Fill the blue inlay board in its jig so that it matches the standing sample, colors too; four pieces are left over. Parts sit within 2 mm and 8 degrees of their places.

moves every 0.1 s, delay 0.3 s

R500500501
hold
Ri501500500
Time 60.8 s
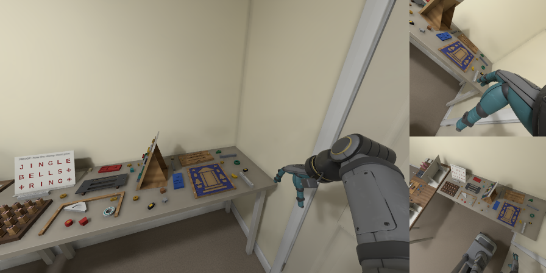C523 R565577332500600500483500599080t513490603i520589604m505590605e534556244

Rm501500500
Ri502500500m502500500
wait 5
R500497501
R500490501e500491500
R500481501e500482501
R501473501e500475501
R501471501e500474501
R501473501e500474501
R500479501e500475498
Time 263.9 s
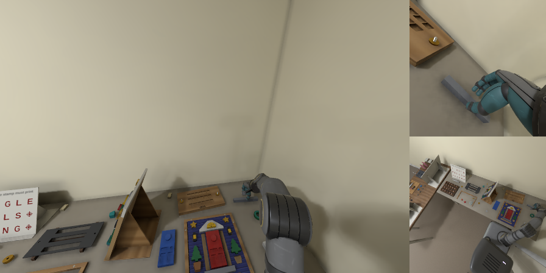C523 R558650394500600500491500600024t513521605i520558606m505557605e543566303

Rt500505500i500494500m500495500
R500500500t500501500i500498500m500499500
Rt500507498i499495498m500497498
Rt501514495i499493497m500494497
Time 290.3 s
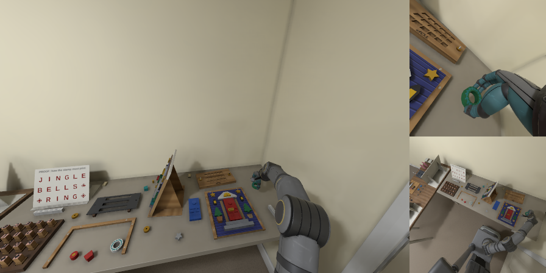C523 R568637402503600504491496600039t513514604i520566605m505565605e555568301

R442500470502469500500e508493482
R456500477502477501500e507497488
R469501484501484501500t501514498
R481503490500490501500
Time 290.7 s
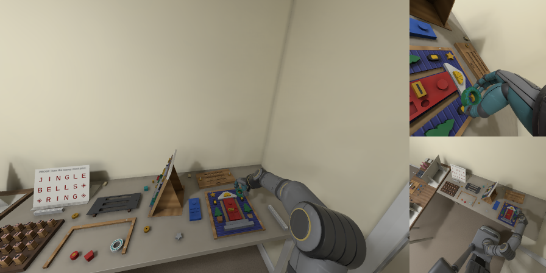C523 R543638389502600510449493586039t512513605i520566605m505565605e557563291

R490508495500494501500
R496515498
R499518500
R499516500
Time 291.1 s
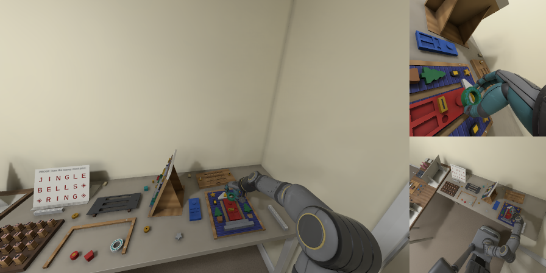C523 R535638385500599511437492577039t512513605i520566605m505565605e558563290

R500511500
R500505500
hold
hold
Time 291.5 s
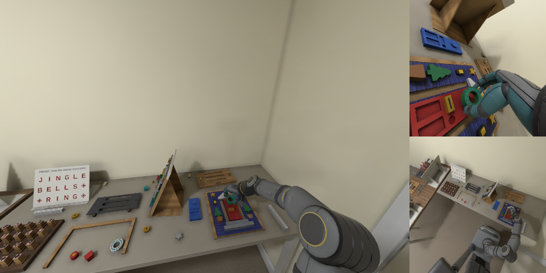C523 R534644385499599511436491576039t512513605i520566605m505565605e560565292

R501502501
R501504501
R501505501
R500505501
R500503502
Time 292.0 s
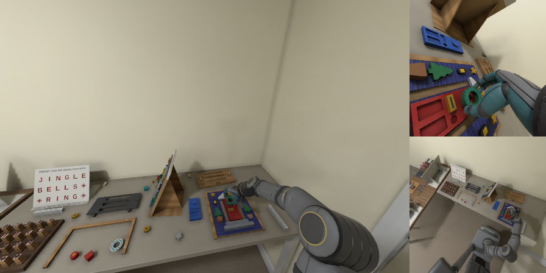C523 R534645385499599511436491577039t512513605i520566605m505565605e560565292

R500502503
R500501504496500501500
R499502504493500500500
R499503503491500500500
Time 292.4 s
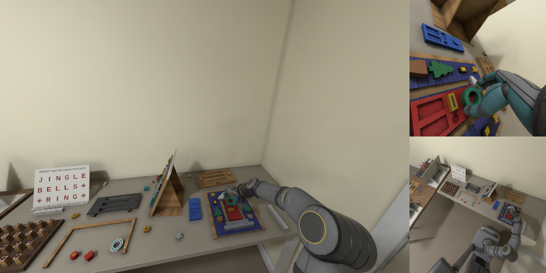C523 R535646385499599511436491577039t512513605i520566605m505565605e561566293

R500504502492500499500
hold
R500502500
hold
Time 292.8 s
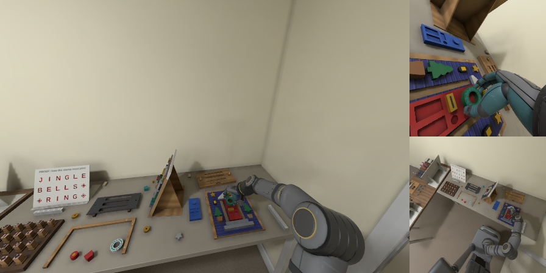C523 R534647386499600502436498577039t513513605i520565605m505565605e559567297

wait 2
Rt500507499i500496499m500498499
Rt500501500i500499500m500499500
Rt500499500i500501500m500501500
Rt500498500i500502500m500502500
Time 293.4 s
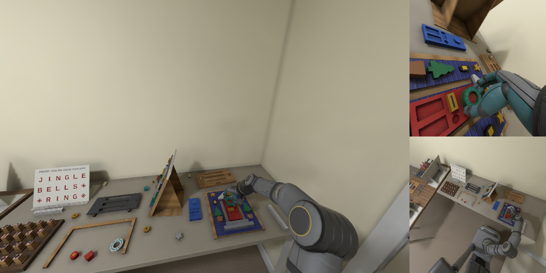C523 R534648386499600500436500577039t513513605i520565605m505565605e559567297

Rt500498500i500502500m500502500
Rt500497500i500503500m500503500
Rt500495500i500505500m500505500
Rt500496500
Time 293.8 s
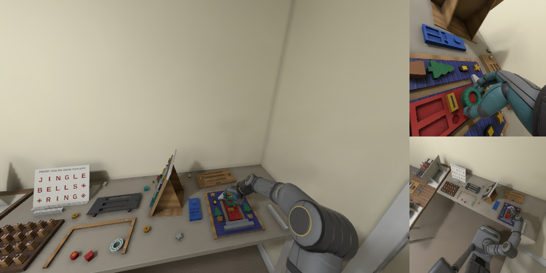C523 R534648386499600500436500577044t512511605i520567605m505567605e559567297

hold
hold
hold
hold
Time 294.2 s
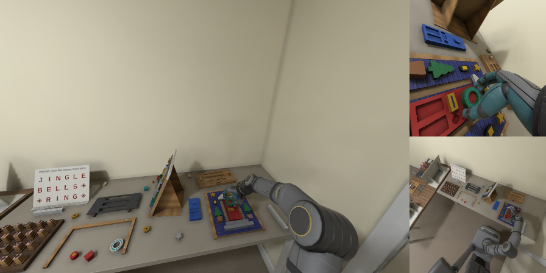C523 R534648386499600500436499577052t512507605i521571605m505571605e559567297

R500494501
R500486501
R500477500t500503500i499495500m500495500
R500471500
R500474500t500503500i500495500m500495500
R500483500t500503500i500496500m500496500
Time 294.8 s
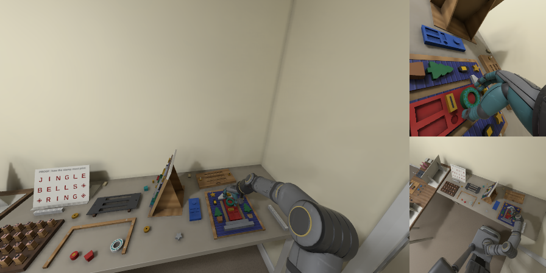C523 R534645386499600500436499577053t512506605i521572605m505572605e557566296

Rt500503500i500497500
Rt500504500
R500500500500500499500t500504500
Ri500498500m500498500
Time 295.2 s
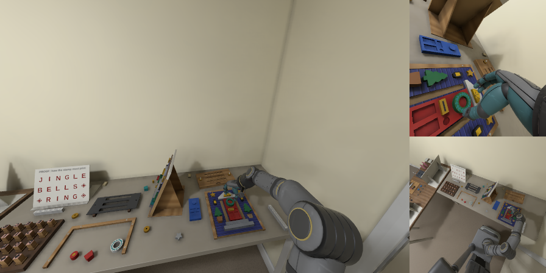C523 R534637386500600500436499577044t512510605i520566605m505566605e556564294

Rt501508499i500495500m500496499
Rt500501500i501500500m500501500
Ri500501500m500502500 B503502500
B512508500
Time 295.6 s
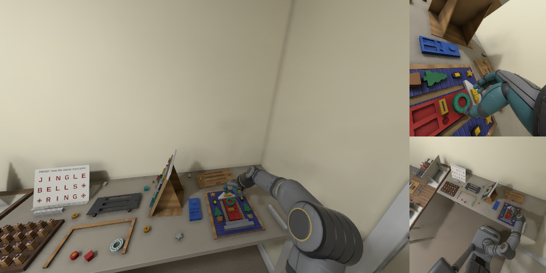C523 R534637386500600500436500577038t513514605i520564605m505564605e555564294

B524515500
B536523500
B546529500
B552533501
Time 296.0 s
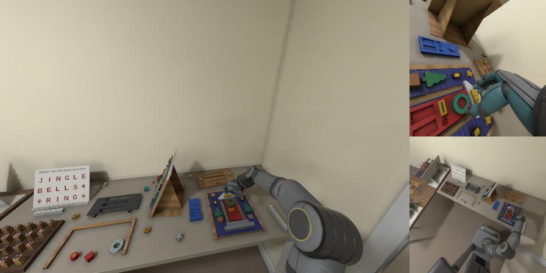C523 R534637386500600501436500577037t513515605i520564605m505565605e555564295

B553533501
B550532500
R501500500 B544528500
B535522500
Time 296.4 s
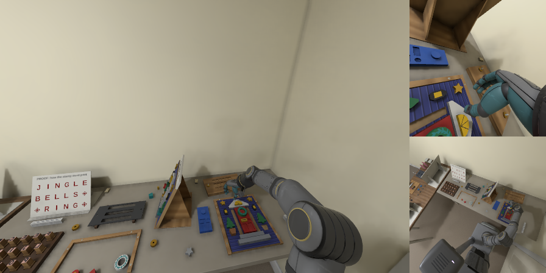C523 R534637386500600500436500577037t513514605i520564605m505565605e553564296

B522514500
B509506500
hold
hold
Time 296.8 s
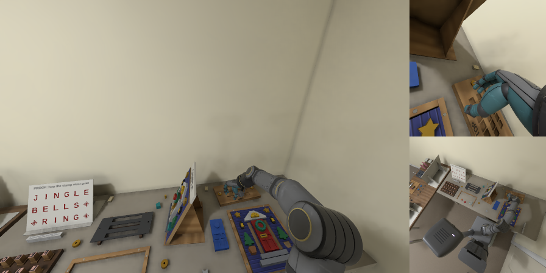C523 R535638385501600500436500577037t513514605i520564605m505565605e556564293

hold
hold
hold
R495500505500497500500
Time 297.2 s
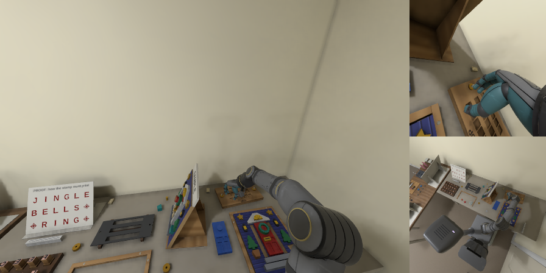C523 R534637386500600500436500577037t513514605i520564605m505565605e555564294

R488500511500493500500
R476500520500486500500
R468499527500482500500
R465500529500482500500
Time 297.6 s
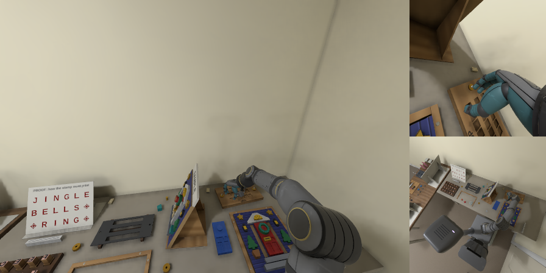C523 R533638387500600500434500575037t513514605i520564605m505565605e556565296

R468500527500484500500
R471500524500487500500
R472500524500488500500
R468501527500492500500
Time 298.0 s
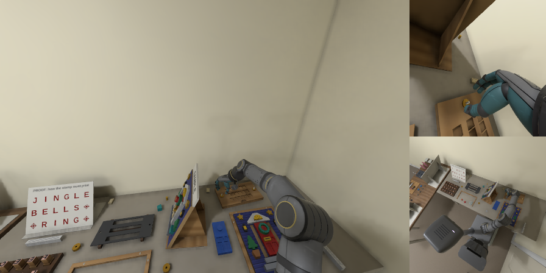C523 R522637396500600500420500560037t513514605i520564605m505565605e555573307

R465504529
R469511526
R476517519
R487515511
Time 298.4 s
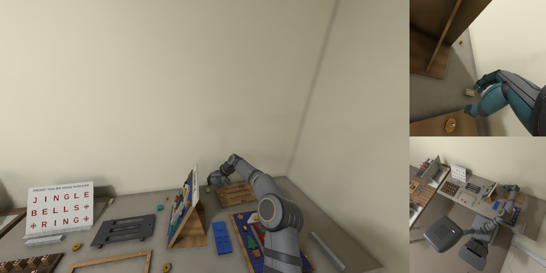C523 R512638404501600499414501551037t513514605i520564605m505565605e550581316

R494508505501500501500
hold
hold
hold
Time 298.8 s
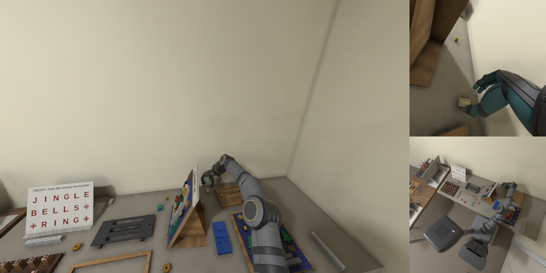C523 R505643410501600499414501551037t513514605i520564605m505565605e543591323

R501507500
R502516501
R502523501
R501523501
R500520500
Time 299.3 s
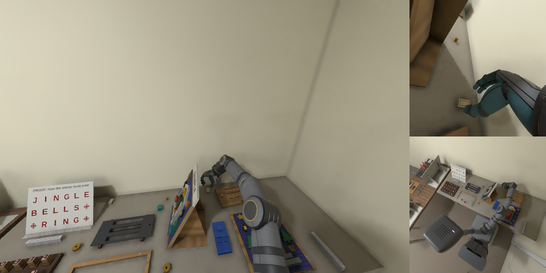C523 R505644410500600500414500550037t513514605i520564605m505565605e543591323

R500515500t500504500i500497500m500497500
R501509500t500506500i500491500m500492500
Ri500490500m500489500
Rt500506500i500494500m500495500
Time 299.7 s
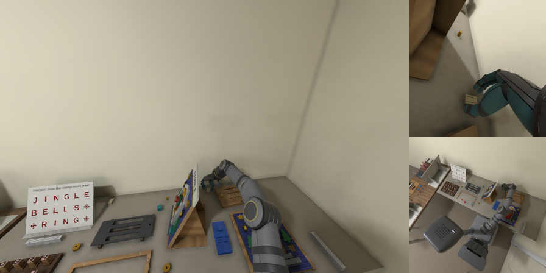C523 R505652411500600500414500550037t513514605i520564605m505565605e544594324

Rt500505500i500496500m500495500
Rt500501500i500499500m500499500
Rt500505498i500496499m500496499
Rt500503500i500499500m500499500
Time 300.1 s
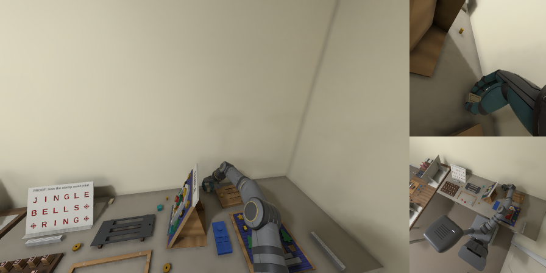C523 R505653411500600500414500550022t513521605i520555606m505556605e544594324

Rt500505499i500498499m500498499
Rt501509498i499496499m500497499
R499500500500501500500t501510497i499495498m500495498
R497499498500505500500t500508498i499496499m500496499
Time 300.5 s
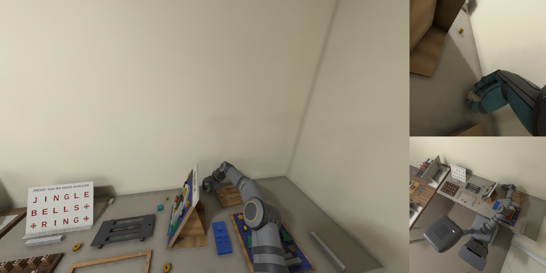C523 R505653411500600500414500550016t513524604i520553605m505554605e544594324

R495499496500511500500t500506498
R494499494500515500500m500497499
R494499493500517500500t500505499
R493499493500516500500t500505499i500497499m500498499
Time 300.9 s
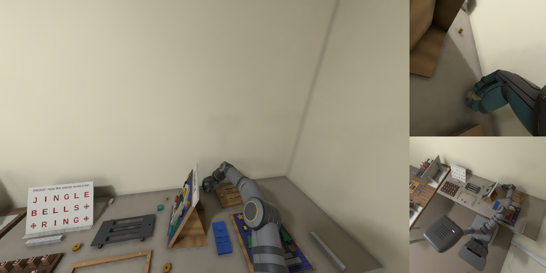C523 R504654410500600500415500553014t513526604i520552605m505553605e544592323

R494499494500515500500
R495499496501511500500t500505499i500498500
Rt500504499
hold
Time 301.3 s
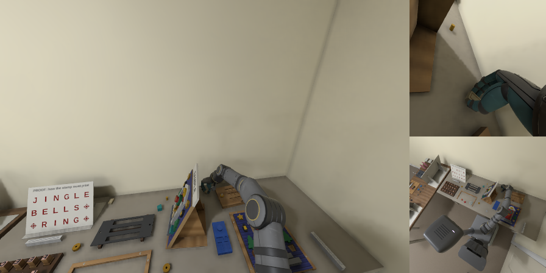C523 R502653408500600500427500569015t513525604i520552605m505553605e543584320

Rt500503500m500499500
Rt500502500i500499500
Rt500502500
Rt500501500m500499500
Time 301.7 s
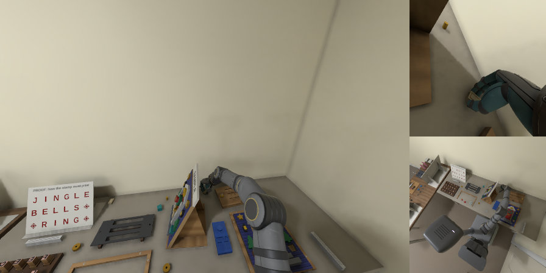C523 R501653408500600501433499574015t513525604i520552605m505553605e542582318

Rt500500499i500501500m500500499
Rt500499500m500501500
Rt500498500i500503500m500502500
Rt500497500i500503500m500503500
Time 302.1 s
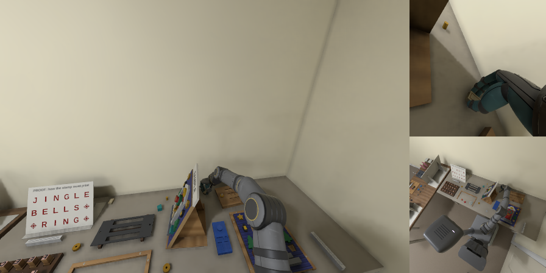C523 R501653408500600501433499574016t512524605i520552606m506553605e542582318

Rt500494500i500507500m500506500
Rt500492500i500510500m500509500
Rt500493500
Rm500505500
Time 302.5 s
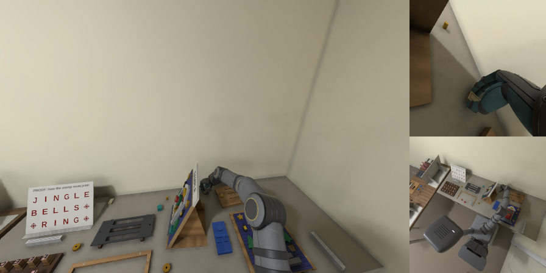C523 R501653408500600501432499574020t512523605i520555606m506555605e542582318

hold
hold
hold
hold
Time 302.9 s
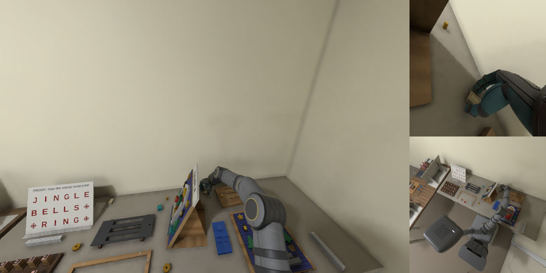C523 R501653408500600501432499574038t512514605i520565606m506565605e542582318

R500498500
R500490500
R500481500
R500473500
R500473500
R501480500499500500500
hold
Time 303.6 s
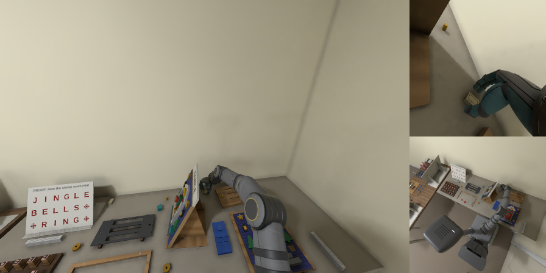C523 R501650408500600501432499574038t512514605i520565606m506565605e541580317

hold
hold
hold
R504491503500498500500
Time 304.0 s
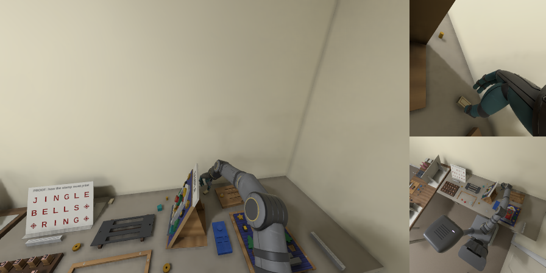C523 R501643408500600500432500574038t512514605i520565606m506565605e541579316

R507486506500496500500t500504500i500496500m500497500
R508493507t500505500i500494500m500495500
R506508505500497500500
R504512503t501505499i500497499m500498499
R502508501t501512498i499494499m500495499
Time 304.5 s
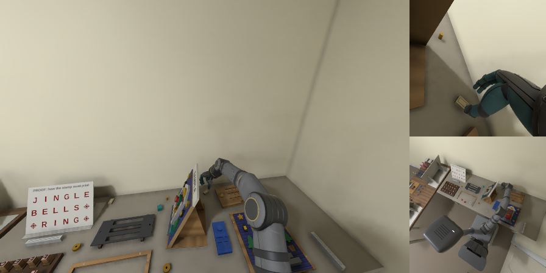C523 R502640409500600500430500572035t512516605i520563606m506563605e541581317

Rt500501500i500500499m500499500
Rt500497501i500501501
R500499500i500503501
hold
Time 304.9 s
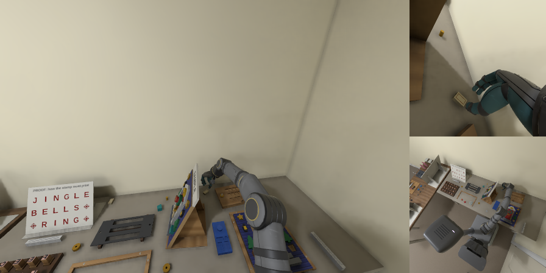C523 R504644410500600500429500570020t513524604i520557605m506558604e542582318

Rt500499500
R499504498
R496511496
R495518495
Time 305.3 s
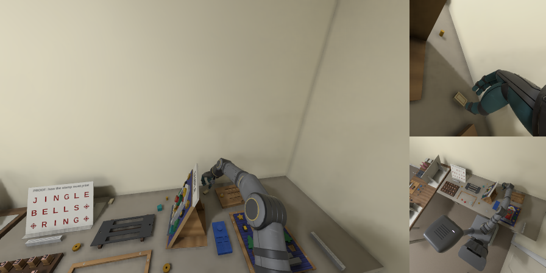C523 R504644410500600500429500571027t513520605i520559606m506559605e542582318

R496521496
R498519498
R500516499
R500511500t500506500i500494500m500496501
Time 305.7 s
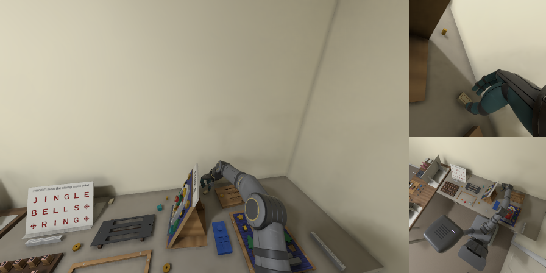C523 R502649408500600500429500571027t513520605i520559606m506559605e542583319

R501507500
Ri500493500m500495500
Rt500501499i500497499m500498499
Rt500507498i500495498m500496498
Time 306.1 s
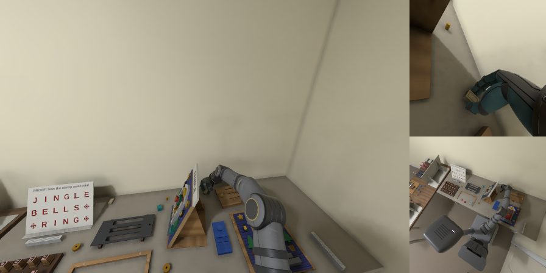C523 R502653408500600500429500571020t513523605i520555606m506556606e542584319

Rt501514496i499493498m499493498
Rt502520494i499491497m499491497
Rt502518494
Rt502518494i499490497
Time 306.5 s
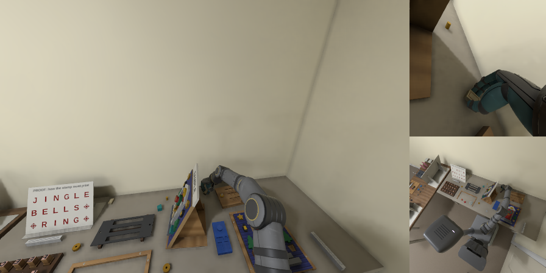C523 R502653408500600500429500571014t512526604i520552605m506553605e543584319

Rt502516494
R500492500t502515495i499491497
R500479500t502514495i498492497m500493497
R503467497500499501500t501513496i498493498
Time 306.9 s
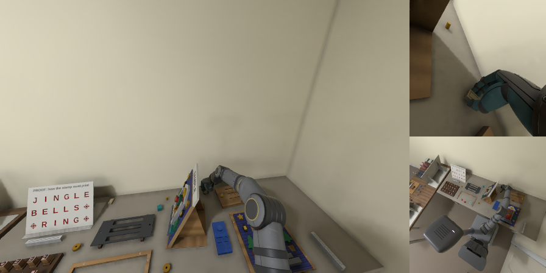C523 R502653408500600500429500571013t513527604i520552605m505553605e543584319

R508461491500497501500m500494498
R514466485500495501500t501512496
R517477480500493501500
R519487478500492501500
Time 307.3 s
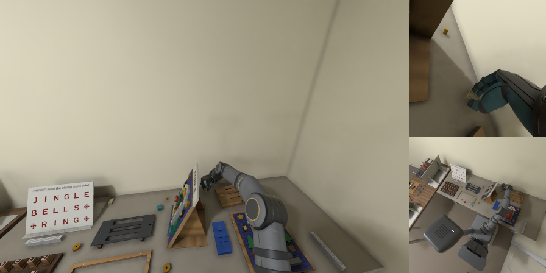C523 R503645407500600500428500570013t513526604i520552605m505553605e543580317

R519492477500492501500t501511497i500494498m500495498
R525495471499489502500
R535497459499485503500
R546499448499481503500
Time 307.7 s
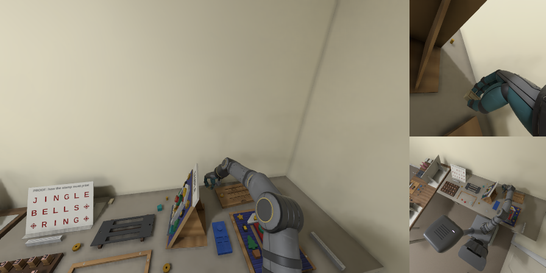C523 R509638400499600501422498563013t513526604i520552605m505553605e549575311

R551499442499479503500
R551500440498478503500
R551500440498478504500e527493466
R551500440497478504500
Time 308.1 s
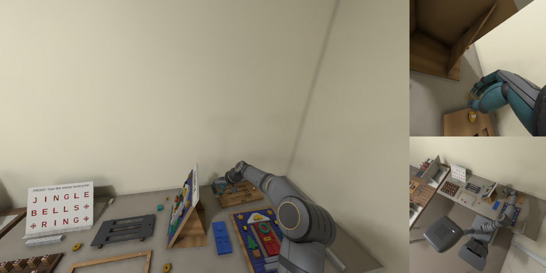C523 R523637384496600500412496547013t513526604i520551605m506553605e559569300

R552500440497478503500
R551500440497477503500
R551501440497477503500
R549500443497478502500
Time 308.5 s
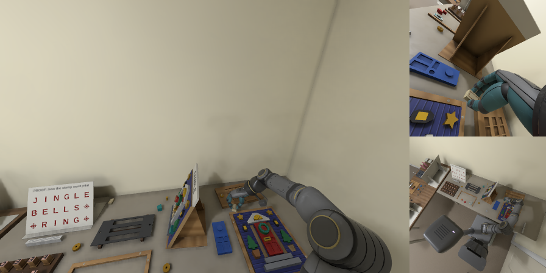C523 R540637363492600497403493523013t513526604i520551605m506553605e567567288

R545500448497481502500
R537500457497484501500
R529500467497487501500
R520502478497491501500t502511497
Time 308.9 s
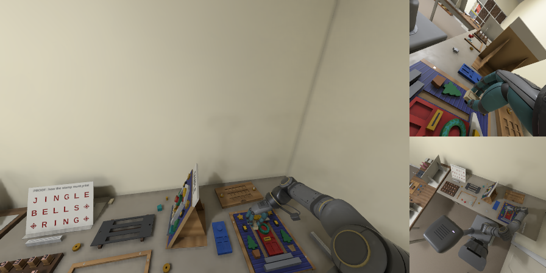C523 R557638343491599493400490497013t513526604i520551605m506553605e570566280

R513506486498494500500
R507513492
R503519497
R501520499
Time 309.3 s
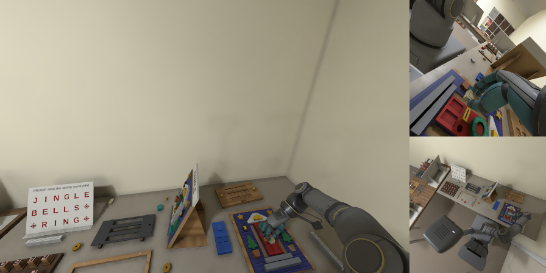C523 R565638334490599490402489486013t513526604i520551605m506553605e571566278

R500516501
R500510501
hold
hold
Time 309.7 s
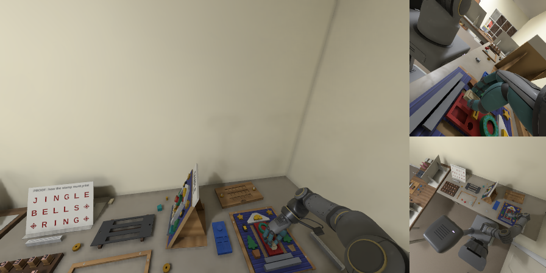C523 R566645333491599489402489484013t513526604i520551605m506552605e574568278

hold
R499502501500503500500
R499504501501506500500
R499506501
R499506500
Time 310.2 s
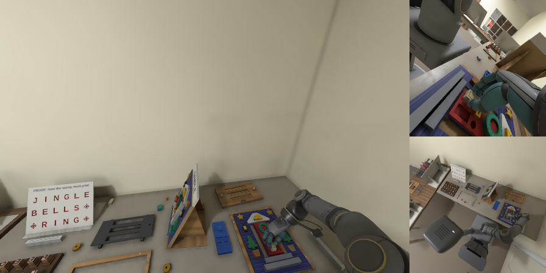C523 R566646333491599489402489484013t513526604i520551605m506552605e574568279

R499504501502501501500
R500502501504501501500
R500501501507501501500
R501501499508500501500
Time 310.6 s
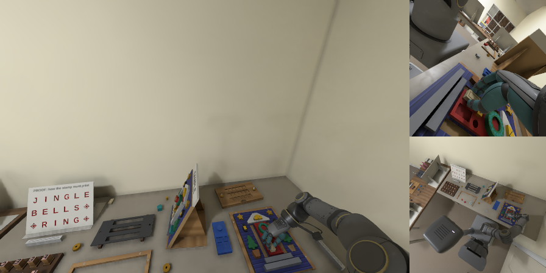C523 R565648333490599490401489489013t513526604i520551605m506552605e574568278

R502500499507500501500
R502500499
R501501500503500497500
R499502500502500493500
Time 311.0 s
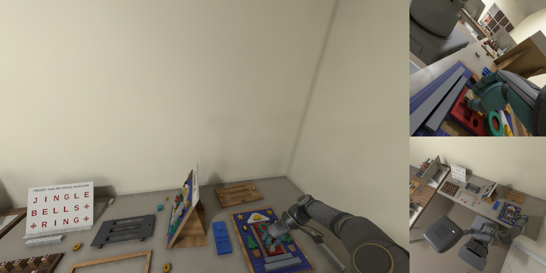C523 R566648333489599498401489489013t513526604i520552605m506552605e574567275

R498502500502500491500t502511497m499494497
R497502499501500492500
hold
hold
